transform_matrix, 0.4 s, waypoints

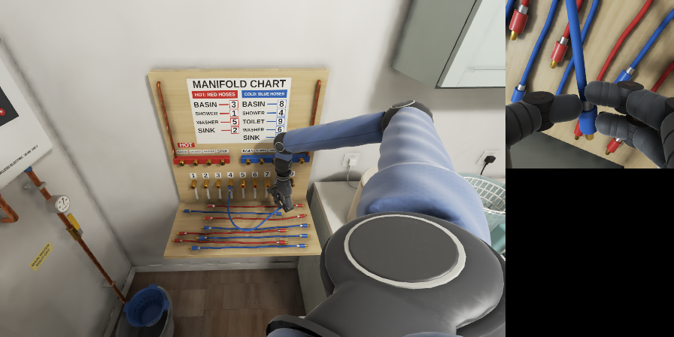R 543 -776 122, -6 -3 -100, 92 -39 -4, 6, tips 0 -18 160, 15 5 160, -15 16 161. Base. Head -48 37. Camera 113 -77 967, 53 -59 -60, -74 -67 0
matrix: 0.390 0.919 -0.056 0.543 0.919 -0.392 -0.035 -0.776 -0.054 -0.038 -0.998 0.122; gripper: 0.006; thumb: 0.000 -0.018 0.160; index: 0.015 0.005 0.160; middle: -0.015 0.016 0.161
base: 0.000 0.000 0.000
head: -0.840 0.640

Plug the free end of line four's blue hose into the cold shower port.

matrix: -0.023 1.000 -0.020 0.587 0.999 0.022 -0.041 -0.757 -0.041 -0.021 -0.999 0.203; gripper: 0.000; thumb: 0.000 -0.001 0.150; index: 0.015 -0.007 0.153; middle: -0.015 0.002 0.154
